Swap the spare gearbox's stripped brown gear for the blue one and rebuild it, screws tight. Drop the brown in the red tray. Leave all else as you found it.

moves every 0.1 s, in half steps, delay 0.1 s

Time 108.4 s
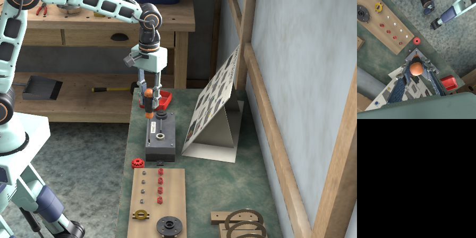C534 R479701576500600500412501547032e398606555

R500488498
R498474496502506500500
R494456502500526500500
R488446501500546500500
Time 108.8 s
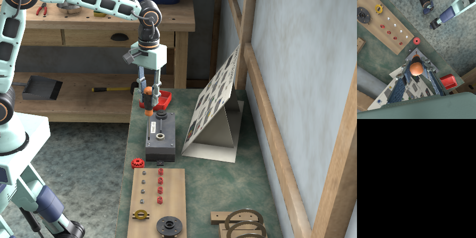C534 R479697575500600500414500551032e396605554

R480458491500556500500
R477476481500556502500
R481488479500536502500
R487496481
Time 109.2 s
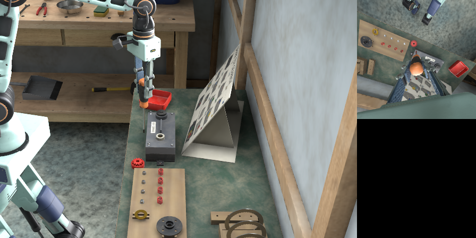C534 R475689573500600500440500580032e391603553

R493500488
hold
hold
R500500500
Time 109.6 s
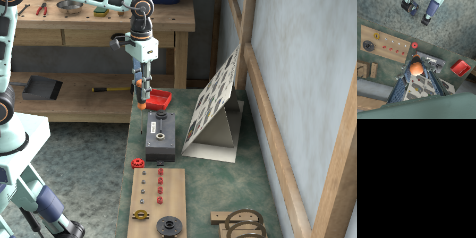C534 R474689571500600500441500581032e389603552

hold
hold
R523514517
R542528530
R535540524
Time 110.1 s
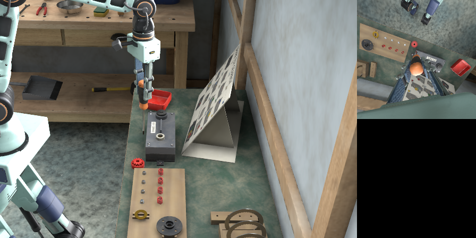C534 R477691573500600500441500581032e391603553

R512538507
R498530498
R498522498
R500516498
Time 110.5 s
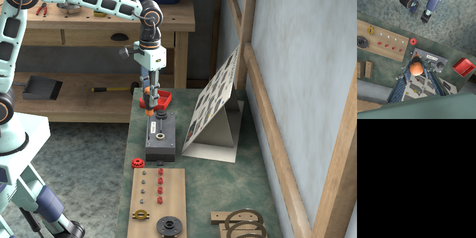C534 R480699575500600500441500581032e397606555

R500512500
R500508500
R500508500
R500508500
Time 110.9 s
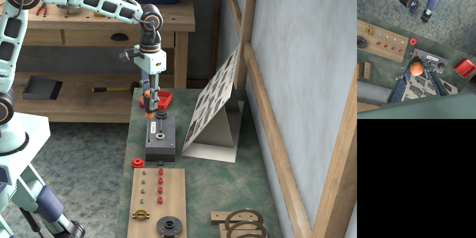C534 R480701575500600500441500581032e398606555

R500508500500496500500
R500508500500476500500
R500508500500450500500
R498508502500418500500
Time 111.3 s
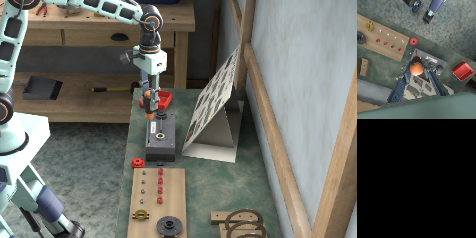C534 R480702575500600500432500573032e398606555

R496508502500392500500
R496506502500382500500
R496506498502380500500
R496506496502380500500
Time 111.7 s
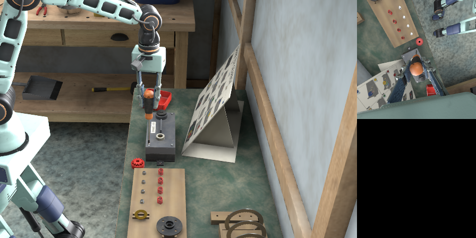C534 R479702576500600500400500502032e398606554

R496506500500380500500
R498506498500380500500
R500506498500380502500e505502482
R500506498500380502500
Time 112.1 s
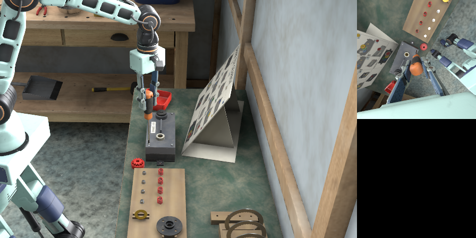C534 R478702575500600500435500424032e398605551

R498506498500378500500
R500506494502380500500
R500506494502380500500
R504506498500380502500
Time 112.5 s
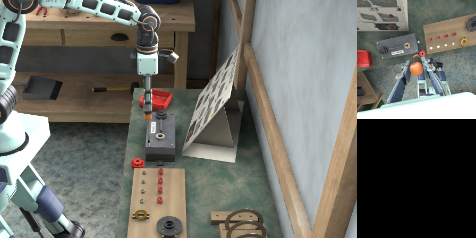C534 R478702574500600501520501402032e398606548

R502506500498380500500
R502506498500378500500
R502506496502380500500
R502506500500380500500
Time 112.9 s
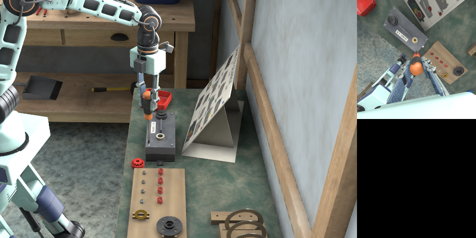C534 R478702574500600500589500455032e399606546

R504506502500380500500
R504506502500378500500
R506506504500380502500
R502506502502380500500
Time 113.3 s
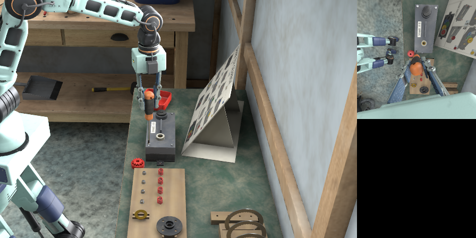C534 R479702574500600500591500542032e401607543

R500506502502380500500
R500506502502380500500e513508471
R502506506500388502500
R502506502502428502500
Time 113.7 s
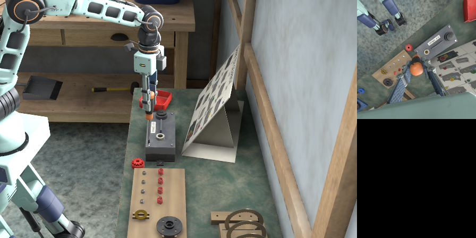C534 R480702575500600499525500597032e403608538

hold
hold
R500506502500500500500
hold
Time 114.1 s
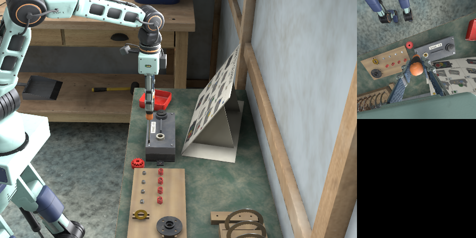C534 R480702575500600500505500600032e404609536

R500502500
R500496502500508500500
R500492500500548500500
R500486496500592500500
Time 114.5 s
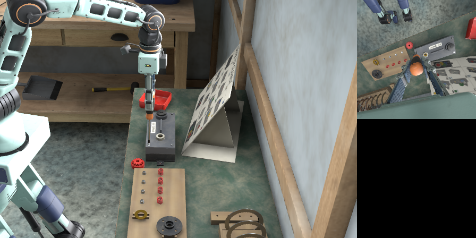C534 R480702575500600500511500599032e404609536

R496486496500610498500
R498486498498614500500
R498484498498616500500
R502480500498614500500
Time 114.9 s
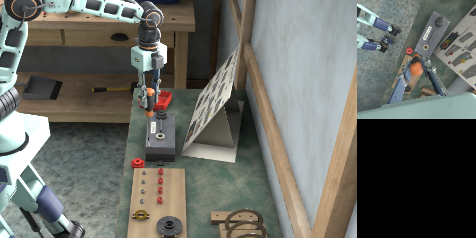C534 R479699574500600500580500559032e401607540

R502478500498614500500
R500478498500616500500
R500480498500614500500
R502480502498614500500
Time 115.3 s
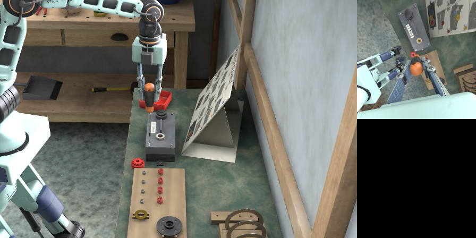C534 R480694574500600500597500477032e399606544

R510486503498616500500
R518494503498616500500
R522498501500616500500
R522496503500616498500
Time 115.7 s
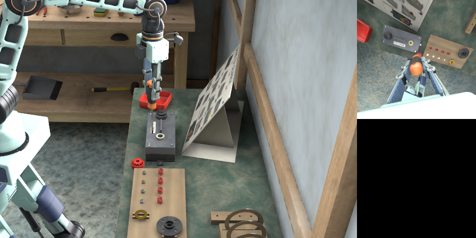C534 R482691575499600500545500411032e400606547

R520496503500614498500
R522496505498614498500
R528498503498616500500
R528500501500614500500
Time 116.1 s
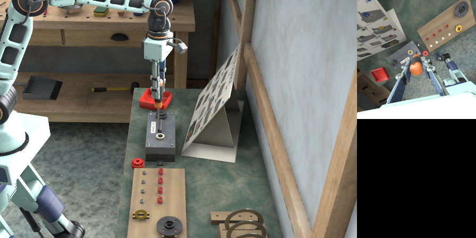C534 R487691576500600500461500408032e403608550

R526500501500614498500
R526500501500616498500
R526500503500614498500
R528500503498614500500
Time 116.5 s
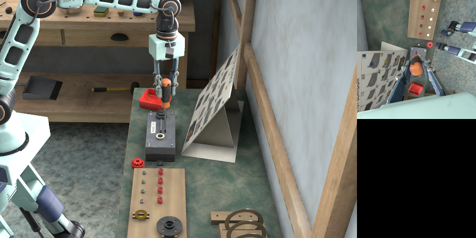C534 R493691576500600500405500469032e408610553

R524500501498616500500
R514500499500616498500
R510498496500616498500
R510498496500608500500
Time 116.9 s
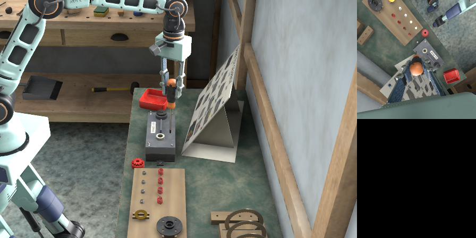C534 R497691576500600500415500553032e411613557

R510500501498566500500
R510500501498522500500
hold
hold
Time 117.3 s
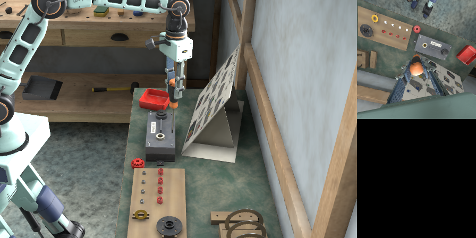C534 R499691576500600500443500582032e413614560

hold
hold
hold
R500516502
R500530502500502500500
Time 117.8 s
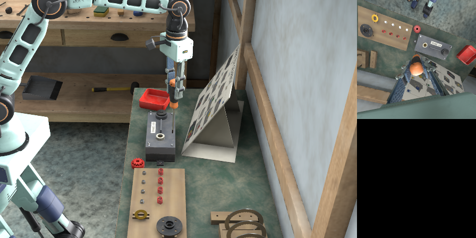C534 R499691576500600500443500582032e413614560

R498538502
R500538500e506502494
R498532500
R500524498
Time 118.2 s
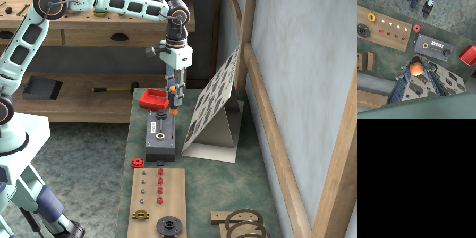C534 R499698576500600500444500583032e414614559

R500516500
R500510500
R500508500
R500508500
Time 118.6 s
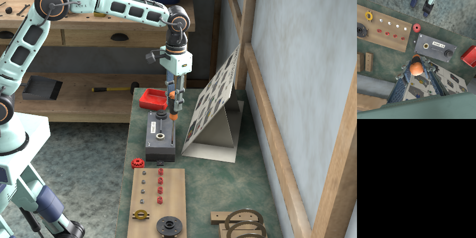C534 R499702576500600500444500583032e415615559

R500508500
R500508502500496500500
R498510498502474500500
R498510500502448500500
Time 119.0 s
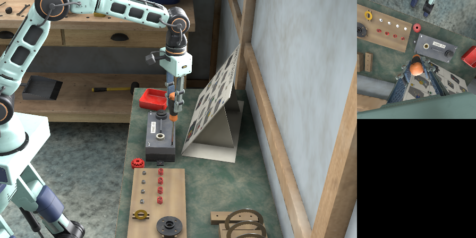C534 R499703576500600500443501582032e415615559

R500510500502418502500
R500510504500394502500
R496510502500380500500
R496510500502380500500
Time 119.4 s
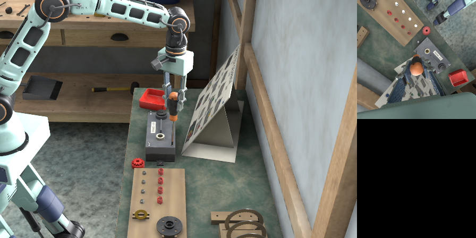C534 R499703576500600500408500538032e416615557

R498506498502380502500
R498506496502378502500
R496508496502380500500
R496508498500380500500
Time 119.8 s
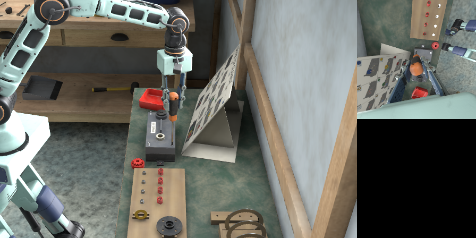C534 R498703576500600500413500451032e416615552

R502508498500380502500
R502508498500378502500
R500508496502380500500e506506470
R500508496502380500500
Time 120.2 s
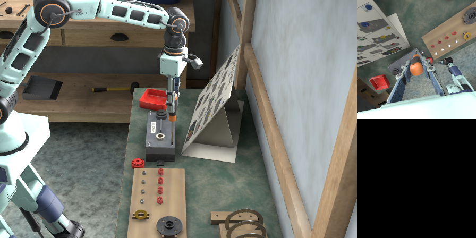C534 R498703576500600500483500401032e417615548

R504508496502378502500
R506508498502380502500
R502508498502380500500
R504508500502382500500
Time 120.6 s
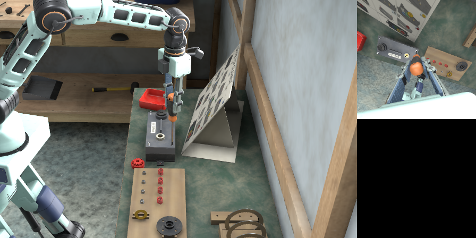C534 R498703575500600500567500426032e419617543

R504508500502380500500
R504508500502380500500
R502506502502380500500e514514467
R504506502502380500500
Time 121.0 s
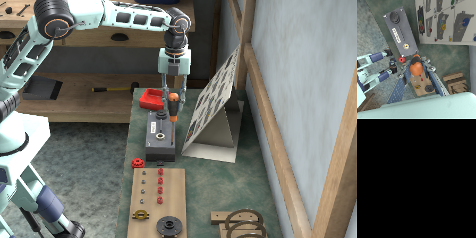C534 R499703575500600500600500506032e420619538

R506506502502380502500
R506506502502388502500
R502506502502428500500
hold
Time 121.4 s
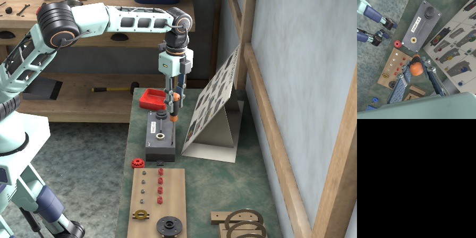C534 R500703575499600499560501580032e424622532

hold
hold
R500498500
R500492498502506500500
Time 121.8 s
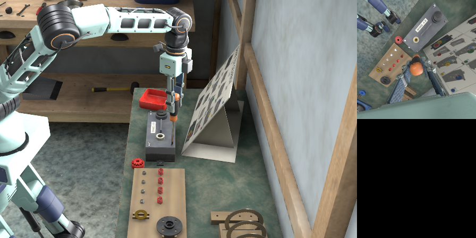C534 R500703575500600500550500586032e424623531

R500490498500546500500
R498494498500590500500
R498498500498610500500
R498500498498614500500
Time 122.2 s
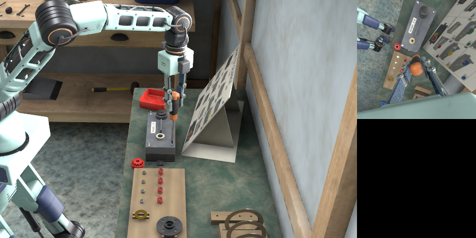C534 R499702575500600500583500556032e422621533

R498500498498612500500
R494500500498612498500
R496498502498614498500e489490519
R498498498500616500500
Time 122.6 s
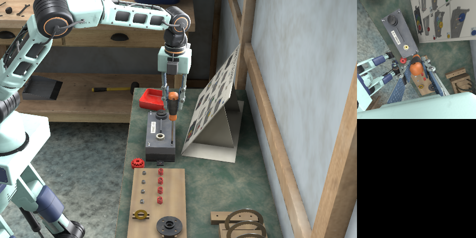C534 R498702575500600500597500475032e419618539

R498500500500614500500
R498500502500612500500
R500498504498614500500
R500500502498612500500
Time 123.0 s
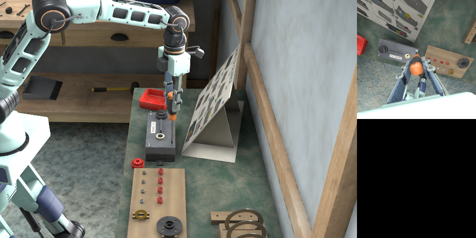C534 R498702575500600500544500410032e417616543

R500500500500614500500
R498500502500612498500
R498498504498614498500
R502500504498614500500
